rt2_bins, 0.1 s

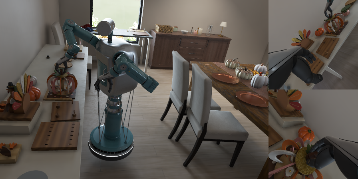R 452 -111 195, -1 1 -100, 98 -19 -1, 19, tips 15 29 124, 23 64 125, 6 63 126. L 319 457 282, 0 0 -100, -82 57 0, 52, tips 15 -13 124, 24 -80 126, 7 -80 126. Base. Camera 829 1598 907, -49 -76 -43, -86 50 11

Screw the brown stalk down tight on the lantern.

0 128 128 128 128 130 86 244 128 128 128 128 128 128 128 128 128 128 128 128 128 128 128 115 128 128 128 128 128 128 128 128 128 128 128 128
